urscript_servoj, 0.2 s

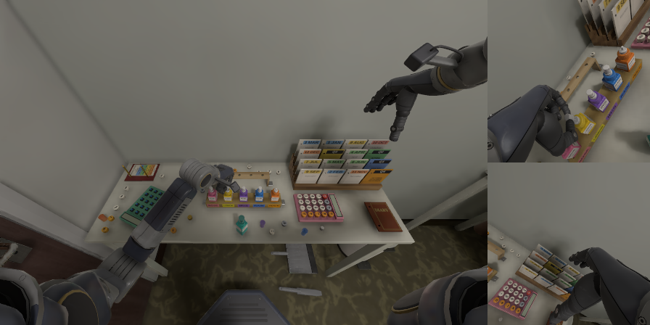R joints 68 92 -50 95 80 -96 24, 483 -342 435, 0 0 -100, 100 0 0, 96, tips 15 -12 123, 21 106 124, 4 106 125, -13 107 122, -28 104 102. L joints 32 31 -62 99 21 -76 13, 503 67 113, 0 1 -100, -91 41 1, 2, tips 18 -34 106, 19 -57 108, 7 -44 69, -10 -40 61, -21 -39 55. Torso joints 634. Base. Head 0 48. Camera 112 -1 693, 67 0 -74, 0 -100 0
servoj([1.1883, 1.6130, -0.8713, 1.6665, 1.3900, -1.6803, 0.4138]) # right
rq_move(0) # right
set_thumb([0.015, -0.012, 0.123]) # right
set_index([0.021, 0.106, 0.124]) # right
set_middle([0.004, 0.106, 0.125]) # right
set_ring([-0.013, 0.107, 0.122]) # right
set_little([-0.028, 0.104, 0.102]) # right
servoj([0.5531, 0.5472, -1.0786, 1.7252, 0.3660, -1.3303, 0.2281]) # left
rq_move(251) # left
set_thumb([0.018, -0.034, 0.106]) # left
set_index([0.019, -0.057, 0.108]) # left
set_middle([0.007, -0.044, 0.069]) # left
set_ring([-0.010, -0.040, 0.061]) # left
set_little([-0.021, -0.039, 0.055]) # left
set_torso([0.634])
set_base([0.000, 0.000, 0.0000])
set_head([0.0007, 0.8371])

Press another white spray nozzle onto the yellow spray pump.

servoj([1.1894, 1.6125, -0.8711, 1.6667, 1.3899, -1.6803, 0.4128]) # right
servoj([0.5809, 0.5523, -1.0810, 1.7189, 0.4410, -1.3019, 0.1216]) # left
rq_move(254) # left
set_thumb([0.019, -0.037, 0.104]) # left
set_index([0.020, -0.053, 0.106]) # left
set_middle([0.007, -0.044, 0.067]) # left
set_ring([-0.010, -0.040, 0.059]) # left
set_little([-0.020, -0.039, 0.055]) # left
set_base([0.000, 0.000, -0.0001])
set_head([-0.0010, 0.8373])
